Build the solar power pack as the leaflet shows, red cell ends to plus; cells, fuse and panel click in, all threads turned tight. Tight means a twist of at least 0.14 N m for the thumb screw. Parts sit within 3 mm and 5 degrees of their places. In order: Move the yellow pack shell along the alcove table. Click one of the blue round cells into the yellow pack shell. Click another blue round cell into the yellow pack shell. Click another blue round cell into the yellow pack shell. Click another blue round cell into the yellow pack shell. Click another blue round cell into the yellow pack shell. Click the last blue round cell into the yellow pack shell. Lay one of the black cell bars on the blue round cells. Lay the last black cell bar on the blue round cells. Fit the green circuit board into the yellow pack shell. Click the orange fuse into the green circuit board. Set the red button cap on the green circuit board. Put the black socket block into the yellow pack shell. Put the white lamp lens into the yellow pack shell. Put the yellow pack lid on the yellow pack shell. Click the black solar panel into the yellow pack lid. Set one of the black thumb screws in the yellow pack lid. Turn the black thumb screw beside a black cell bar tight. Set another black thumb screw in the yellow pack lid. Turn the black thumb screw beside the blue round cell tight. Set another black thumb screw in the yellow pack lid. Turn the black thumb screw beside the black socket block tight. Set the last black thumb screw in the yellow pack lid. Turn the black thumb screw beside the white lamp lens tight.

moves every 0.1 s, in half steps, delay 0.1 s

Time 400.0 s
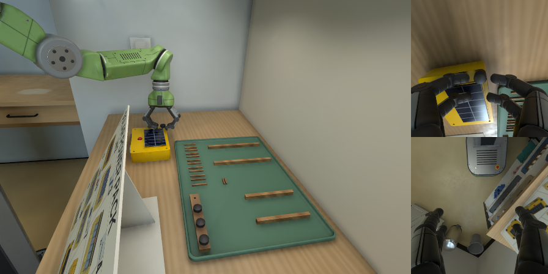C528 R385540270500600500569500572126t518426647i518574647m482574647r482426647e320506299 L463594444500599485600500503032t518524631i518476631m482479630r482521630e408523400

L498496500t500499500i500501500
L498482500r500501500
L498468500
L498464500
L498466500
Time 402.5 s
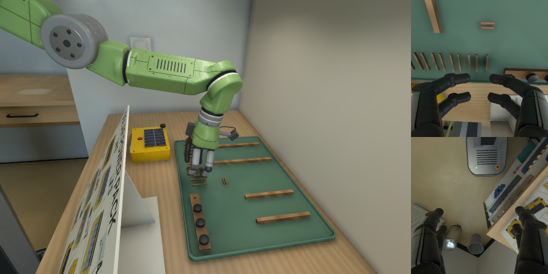C528 R386540270500600500569500572126t518426647i518574647m482574647r482426647e320506299 L495590376475597501509503400029t518523631i518477630m482478630r482523630e435510377

L491496388496560504500
L487498419496544504500
L488498451496526504500
L493498478498512502500
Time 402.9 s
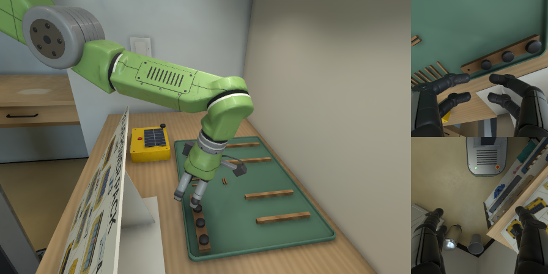C528 R385540270500600500569500572126t518426647i518574647m482574647r482426647e320506299 L494590356474596509471501404029t518523631i518477630m482478630r482523630e437507363

hold
L498498502
hold
hold
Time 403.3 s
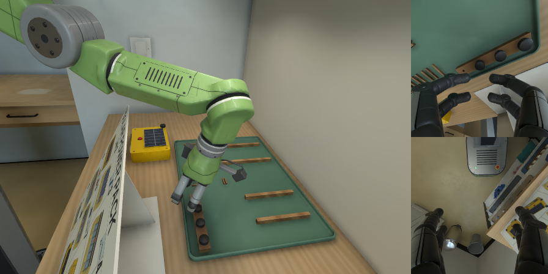C528 R385540270500600500569500572126t518426647i518574647m482574647r482426647e320506299 L494590353474596510466500406029t518523631i518477630m482478630r482523630e438507362

L498506500
L500516500500500504500
L498524502
L500526502502498504500
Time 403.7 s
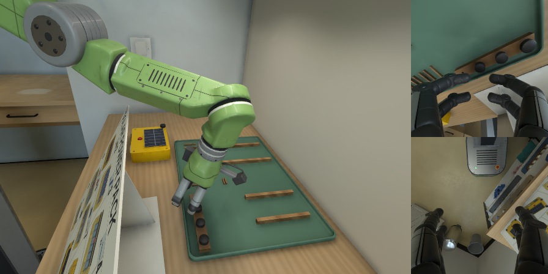C528 R385540270500600500569500572126t518426647i518574647m482574647r482426647e320506299 L494593353472595510466500406029t518523631i518477630m482478630r482523630e440506362

L498526500
L500516500500500500500
L496510500
hold
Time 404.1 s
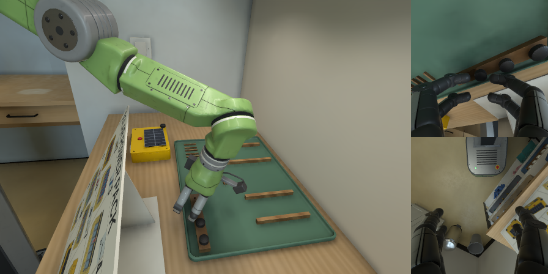C528 R386540270500600500569500572126t518426647i518574647m482574647r482426647e320506299 L494598353470595510467500406029t518523631i518477630m482478630r482523630e445503361

hold
hold
Lt500499500i500501500m500501500r500499500
Lt500495500i500505500m500505500r500495500
hold
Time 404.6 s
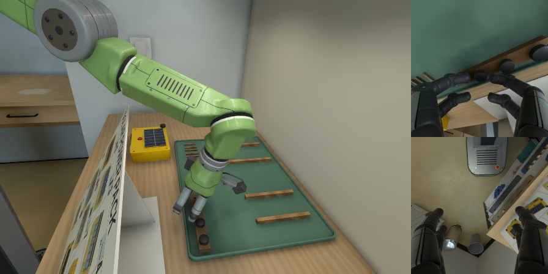C528 R385540270500600500569500572126t518426647i518574647m482574647r482426647e320506299 L494598353470595510467500406029t518523631i518477630m482478630r482522630e445503361

Lt500496500i500505500m500505500r500495500
Lt500497500i500505500m500505500r500495500
Li500505500m500505500r500495500
Lt500503499i500499500m500505500r500495500
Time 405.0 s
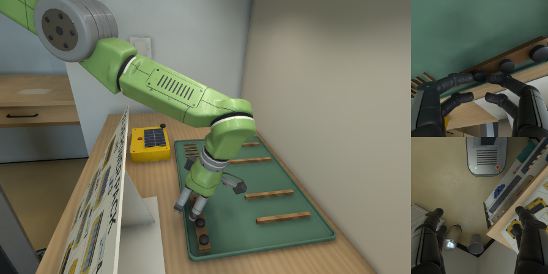C528 R386540270500600500569500572126t518426647i518574647m482574647r482426647e320506299 L494598353470595510467500406019t518518631i518483631m482483630r482517630e445504361

Lt500503499i500499499m500505500r500495500
Lm500505500r500495500
Lm500505500r500495500
Lm500505500r500495500
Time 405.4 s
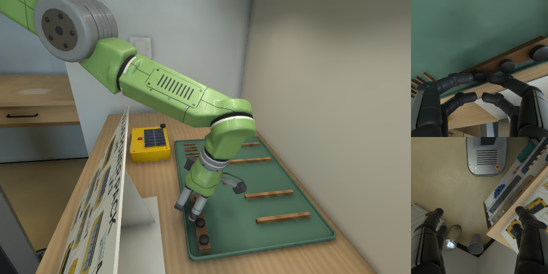C528 R385540270500600500569500572126t518426647i518574647m482574647r482426647e320506299 L494598353470595510467500406022t518520630i518483630m482489631r482511630e445504361

Lm500505500r500495500
Lt500497500i500501500m500501499r500499499
Lt500493499i500506498m500505497r500495497
Lt500494501i500503501m500503500r500497500
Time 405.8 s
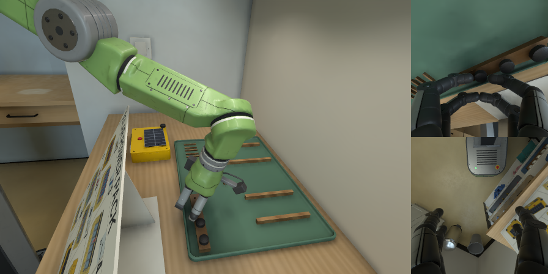C528 R385540270500600500569500572126t518426647i518574647m482574647r482426647e320506299 L494598353470595510467500406021t518520630i518482630m482493631r482507631e445504361

Lt500498500i500501500m500501500r500499500
Lt500496498i500505498m500505497r500495497
Lt500493495i500510494m500509493r500491493
Lt500492496i500512494m500511493r500489493
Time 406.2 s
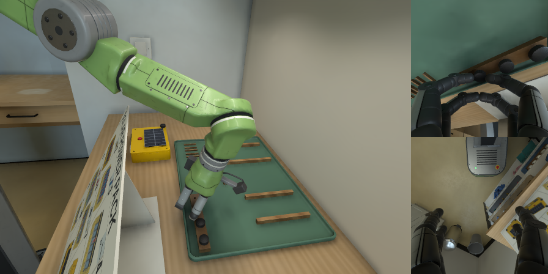C528 R385540270500600500569500572126t518426647i518574647m482574647r482426647e320506299 L494598353470595510466500406017t518517631i518483631m482494631r482506631e445503361

L496494502t500491496i500512494m500512493r500489494
L496486500
L498472502
L498456502500498500500
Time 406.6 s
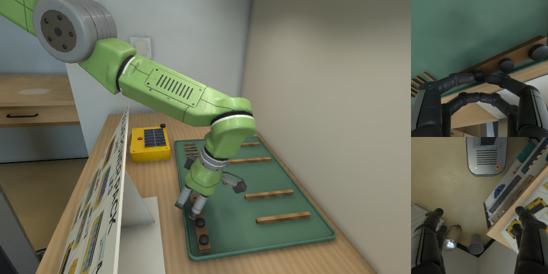C528 R386540270500600500569500572126t518426647i518574647m482574647r482426647e320506299 L494597353470595510467500406015t518515630i518484630m482494630r482506630e444504361

L500452510500484500500
L505458520500466500500
L513472535500442502500
L520484545500422502500
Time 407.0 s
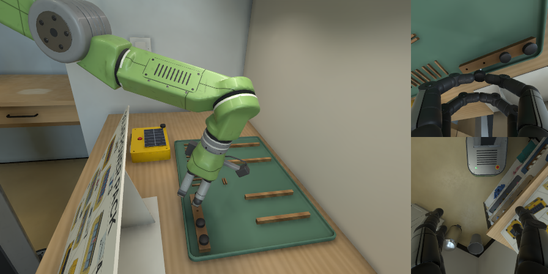C528 R385540270500600500569500572126t518426647i518574647m482574647r482426647e320506299 L495589355470595506478500402015t518515630i518484630m482495630r482506630e441504364

L524490553500410502500
L524492555500408500500
L522492555500408500500
L520492553500406500500
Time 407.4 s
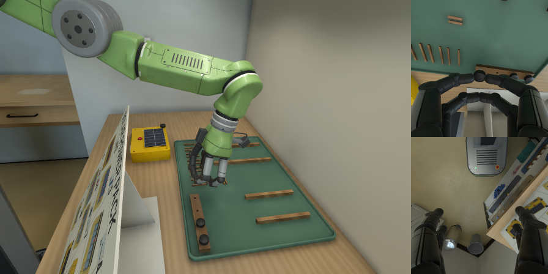C528 R386540270500600500569500572126t518426647i518574647m482574647r482426647e320506299 L500586365471595487539500408015t518515630i518484630m482495630r482506630e444504373

L518492553500406500500
L514494551500408500500
L508494546500406500500
L502496542500406500500
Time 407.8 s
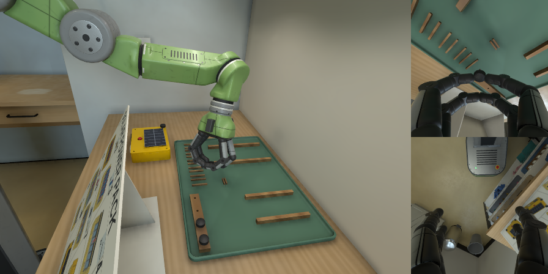C528 R385540270500600500569500572126t518426647i518574647m482574647r482426647e320506299 L504585374483595473584500446015t518515630i518484630m482495630r482506630e440509383

L496498540500406500500
L494496540500406500500
L492496538500408500500
L492496538500408500500
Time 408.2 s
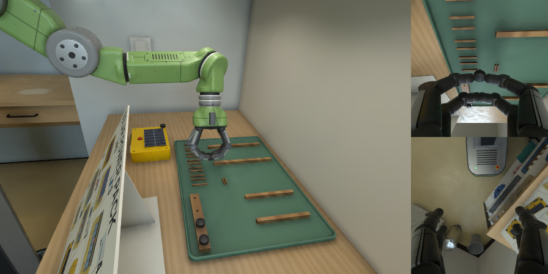C528 R385540270500600500569500572126t518426647i518574647m482574647r482426647e320506299 L506585384507595469598500521015t518515630i518484630m482495630r482506630e427518385

L493498536500406500500
L491498536500406500500
L485498531500406500500
L481498529500406500500
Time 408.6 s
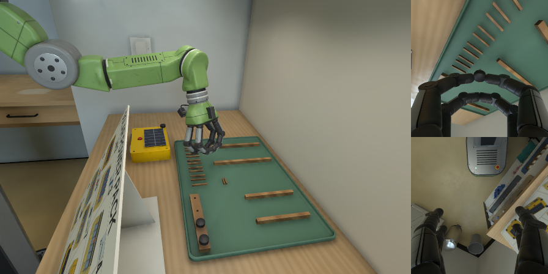C528 R385540270500600500569500572126t518426647i518574647m482574647r482426647e320506299 L505584393525595480562500578015t518515630i518484630m482495630r482506630e415524384

L477500527500406500500
L473500525500404500500
L469500525500406500500
L469500523498406500500
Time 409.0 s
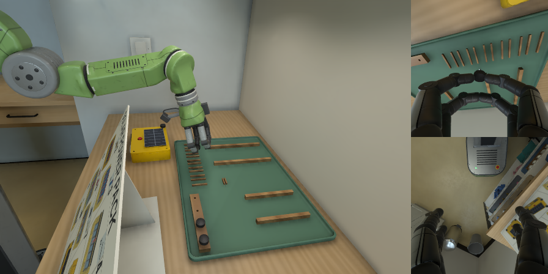C528 R385540270500600500569500572126t518426647i518574647m482574647r482426647e320506299 L501584399532595500498500600015t518515630i518484630m482495630r482506630e406528380

L471502525498406502500
L471502525500406502500
L467500523500406500500
L461500520500404500500
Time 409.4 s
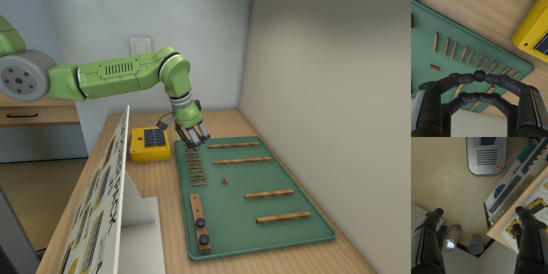C528 R385540270500600500569500572126t518426647i518574647m482574647r482426647e320506299 L496585404526595517442501582015t518515630i518484630m482495630r482506630e404529378

L453502518500404502500
L449502516500406502500
L445502516500406502500
L445502516500406502500
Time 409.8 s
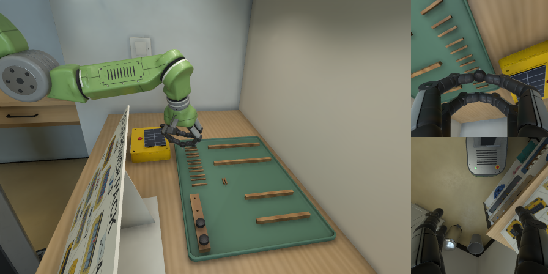C528 R385540270500600500569500572126t518426647i518574647m482574647r482426647e320506299 L485586409506595530401501517015t518515630i518484630m482495630r482506630e405529378

L445504516500406502500
L445504518500406502500
L453502516500418502500
L461502512500436500500
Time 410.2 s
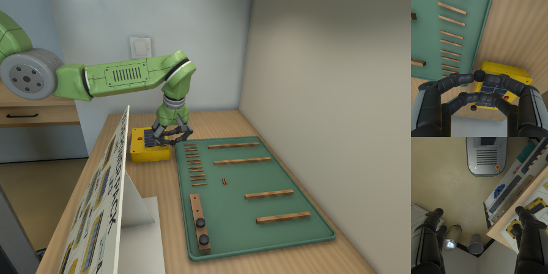C528 R385540270500600500569500572126t518426647i518574647m482574647r482426647e320506299 L474587413485595527413500450015t518515630i518484630m482495630r482506630e408528380

L472500507500456500500
L482500503500474500500
L490498502500488500500
L496498502500496502500
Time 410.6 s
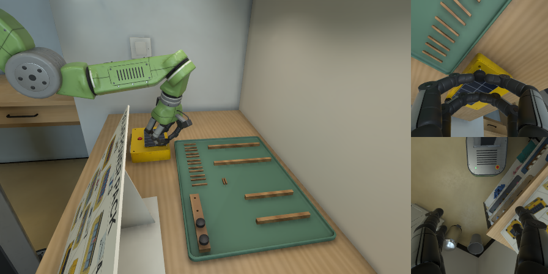C528 R386540270500600500569500572126t518426647i518574647m482574647r482426647e320506299 L468587414476595520436500423015t518515630i518484630m482495630r482506630e408528381

hold
L498498500500500500500
hold
hold
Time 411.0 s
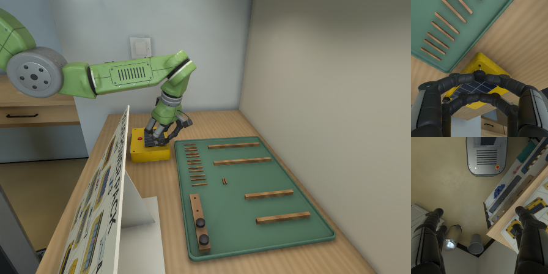C528 R386540270500600500569500572126t518426647i518574647m482574647r482426647e320506299 L467587415475595520438500422015t518515630i518484630m482495630r482506630e408528382

hold
L498506500
L500516500502502498500
L500516500
L498512498502500500500
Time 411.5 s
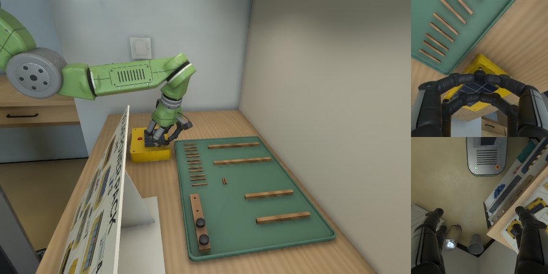C528 R385540270500600500569500572126t518426647i518574647m482574647r482426647e320506299 L468589415476595521437501422015t518515630i518484630m482495630r482506630e408528381

L496510500
L496510500
hold
L496502500
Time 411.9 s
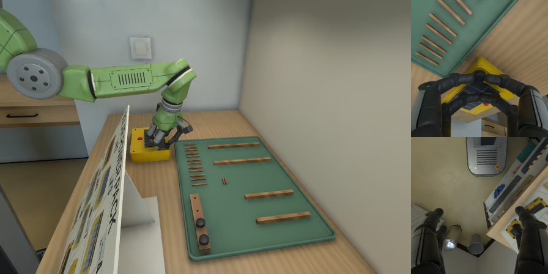C528 R386540270500600500569500572126t518426647i518574647m482574647r482426647e320506299 L468592414476595521437501422015t518515630i518484630m482495630r482506630e409529381

hold
hold
L502502504498546500500
L506502508498590500500
L508500508498610500500
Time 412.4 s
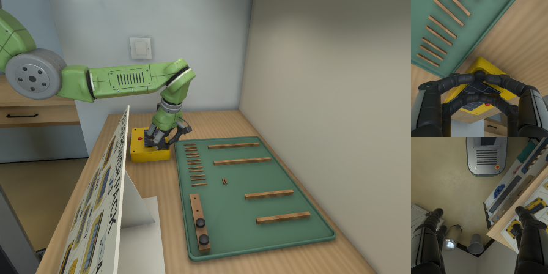C528 R385540270500600500569500572126t518426647i518574647m482574647r482426647e320506299 L468592415477595522435501424015t518515630i518484630m482495630r482506630e407529381

L510500506500614500500
L510500502502614500500
L510500500502614500500
L510502496500614500500
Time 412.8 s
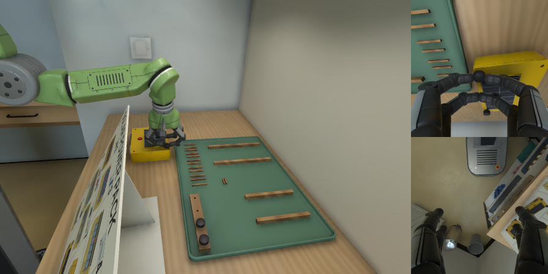C528 R385540270500600500569500572126t518426647i518574647m482574647r482426647e320506299 L471592416499595531400501493015t518515630i518483630m482495630r482506630e396532378

L508502494500614500500
L506500492502614498500
L504500490502614498500
L502502488500614498500
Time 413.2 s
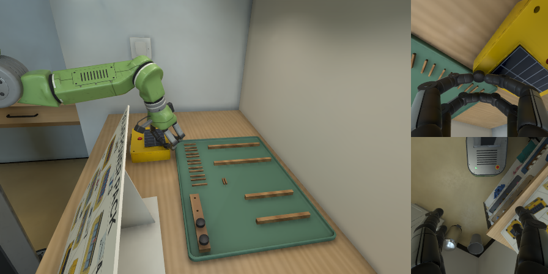C528 R385540270500600500569500572126t518426647i518574647m482574647r482426647e320506299 L475592415522595522427500568015t518514630i518483630m482495630r482506630e388533376

L499502486500614498500
L497500486502614498500
L493500488502616500500
L491500488500616500500
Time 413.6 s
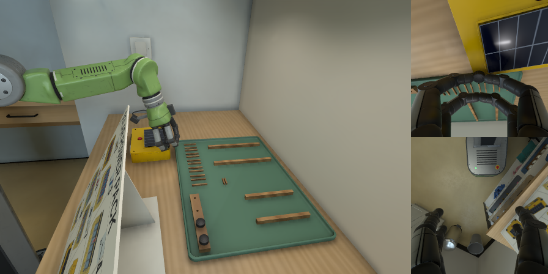C528 R385540270500600500569500572126t518426647i518574647m482574647r482426647e320506299 L476592411532595497510500599015t518514630i518483630m482495630r482506630e388532377

L488500490500614500500
L486500491500614498500
L484500493500614498500
L482500495500614500500
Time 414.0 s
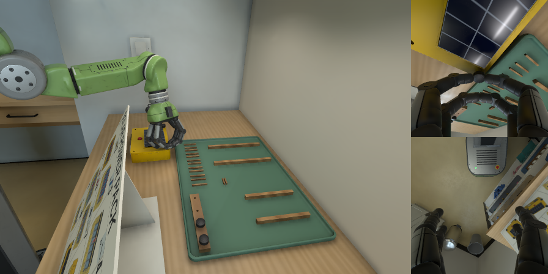C528 R385540270500600500569500572126t518426647i518574647m482574647r482426647e320506299 L475592408519595474580500560015t518514630i518483630m482495630r482506630e397530384

L482500497500614500500
L482500501500614500500
L482500505500614500500
L482500507500614500500
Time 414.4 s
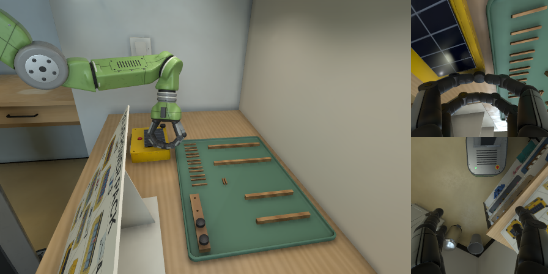C528 R385540270500600500569500572126t518426647i518574647m482574647r482426647e320506299 L471592407495595469598499482015t518515630i518484630m482495630r482506630e407525389

L484500509500614500500
L486500511500614500500
L487500513500612500500
L489500514500600500500
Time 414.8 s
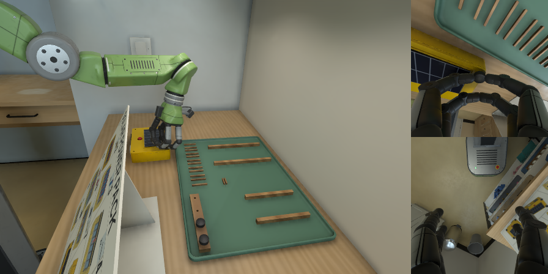C528 R386540270500600500569500572126t518426647i518574647m482574647r482426647e320506299 L468592408476595480562499422015t518515630i518484630m482495630r482506630e415520389

L492500512500582500500
L494500510500560500500
L496500508500542500500
L496500504502522500500
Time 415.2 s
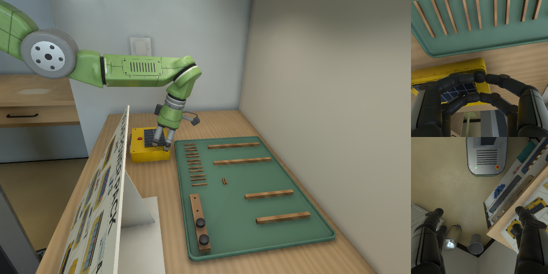C528 R386540270500600500569500572126t518426647i518574647m482574647r482426647e320506299 L467592411469595501495499400015t518515630i518484630m482495630r482506630e415518386

hold
L496500502500500500500
hold
Lt500494497i500509496m500509495r500491495
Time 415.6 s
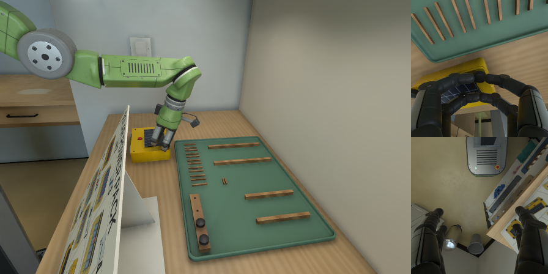C528 R385540270500600500569500572126t518426647i518574647m482574647r482426647e320506299 L467592412469595505485500401015t518515630i518484630m482495630r482506630e414518385

Lt500498499i500503499m500503499r500497499
Lt500501500i500499500m500499500r500501500
Lt500501500
Lt500502500i500498500m500498500r500502500
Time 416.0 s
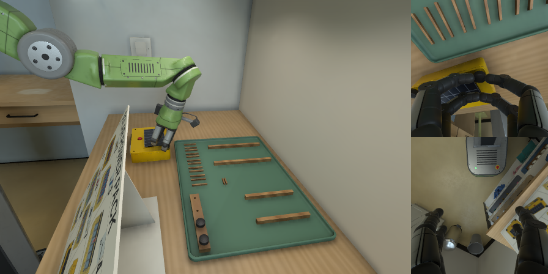C528 R385540270500600500569500572126t518426647i518574647m482574647r482426647e320506299 L467592412469595504486500401017t518517631i518483630m482493631r482507631e414518385

Lt500502500i500497500m500498500r500502500
Lt500505500i500494500m500493500r500507500
Lt500508500i500493500m500486500r500513500
Lt500505500i500496500
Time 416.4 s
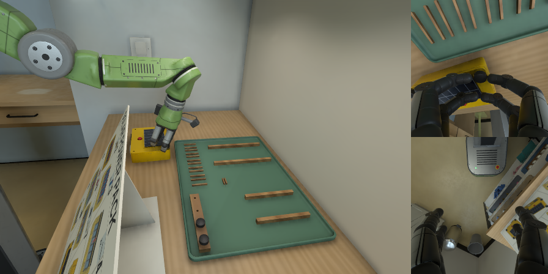C528 R386540270500600500569500572126t518426647i518574647m482574647r482426647e320506299 L467592412469595504486500401026t518521631i518479630m482489631r482511631e414518385

Lt500501500i500499500
Lt500497500i500502500
hold
L496498500500492500500
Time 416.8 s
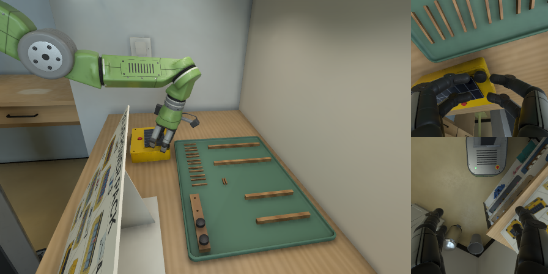C528 R385540270500600500569500572126t518426647i518574647m482574647r482426647e320506299 L467592412469595504486500401029t518523631i518477630m482479631r482521631e414518385

L496498494500454496500
L499498488500414492500
L501498484500392490500
L503498486502386490500
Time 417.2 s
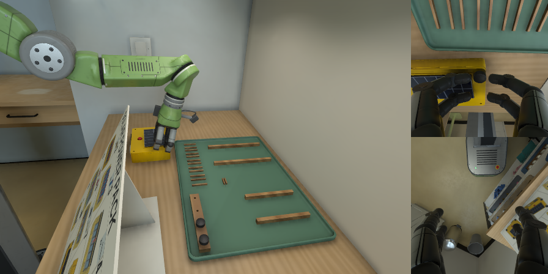C528 R386540270500600500569500572126t518426647i518574647m482574647r482426647e320506299 L467592411472596495518500402027t518522631i518478630m482478631r482521631e414519386

L507498486504386492500
L508498488506388494500
L512500491508388496500
L514500493508386496500
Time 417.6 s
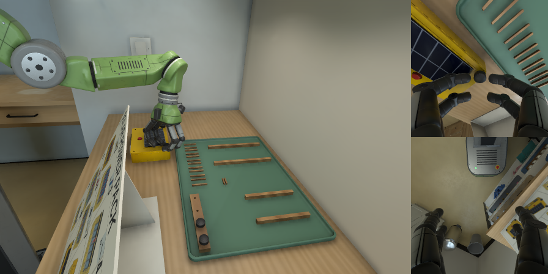C528 R385540270500600500569500572126t518426647i518574647m482574647r482426647e320506299 L470592407491598481589500455027t518522631i518478630m482478631r482521631e407524386

L514500499508386498500
L514500503506386500500
L512500504504388502500
L512500506502388502500
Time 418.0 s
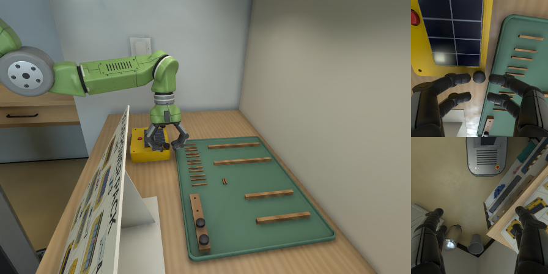C528 R385540270500600500569500572126t518426647i518574647m482574647r482426647e320506299 L473593407505599484596500526027t518522631i518478630m482478631r482521631e401528383

L510498510500386500500
L507498512500386500500
L505498514500386500500
L501498516500386500500
